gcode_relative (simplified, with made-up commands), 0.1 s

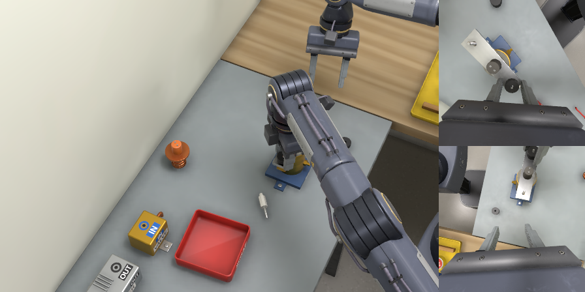R 445 -388 157, -3 34 -94, 99 12 1, 56. L 491 -184 112, 0 0 -100, -57 82 0, 39. Camera 348 628 1291, 20 -55 -81, -95 -30 -3

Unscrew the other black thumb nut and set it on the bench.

T1 G91 G1 X2.0 Y8.4 Z-1.6 A3.2 B0.5 C-1.7 S55.8
T2 G91 G1 X-0.5 Y-0.4 Z-0.2 A0.0 B0.0 C-11.8 S38.7
